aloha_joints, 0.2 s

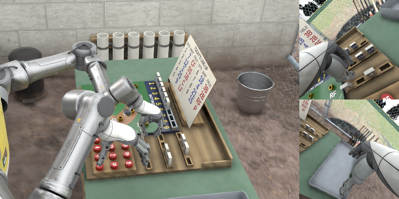R joints 82 88 -35 111 -88 97 -135, 494 -302 1189, 0 0 -100, 100 0 0, 104, tips 9 -10 133, 25 112 135, 7 113 135, -11 113 131. L joints 78 49 -70 117 51 -85 85, 663 82 952, 1 0 -100, -100 1 -1, 22, tips 15 -31 135, 26 -69 136, 7 -69 136, -11 -44 71. Torso joints 621. Base. Camera 363 -1216 2039, 18 80 -57, 98 -18 5
[1.362, 0.849, -1.222, 2.042, 0.894, -1.492, 1.480, 0.21, 0.015, -0.031, 0.135, 0.026, -0.069, 0.136, 0.007, -0.069, 0.136, -0.011, -0.044, 0.071, 1.430, 1.531, -0.610, 1.933, -1.539, 1.692, -2.362, 1.00, 0.009, -0.010, 0.133, 0.025, 0.112, 0.135, 0.007, 0.113, 0.135, -0.011, 0.113, 0.131, 0.621, 0.000, 0.000, 0.000]

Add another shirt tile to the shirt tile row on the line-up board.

[1.378, 0.787, -1.229, 2.050, 0.892, -1.550, 1.539, 0.22, 0.015, -0.031, 0.134, 0.026, -0.069, 0.136, 0.007, -0.069, 0.136, -0.011, -0.044, 0.071, 1.430, 1.531, -0.610, 1.933, -1.538, 1.691, -2.362, 1.00, 0.009, -0.010, 0.133, 0.025, 0.112, 0.135, 0.007, 0.113, 0.135, -0.011, 0.113, 0.131, 0.621, 0.000, 0.000, 0.000]
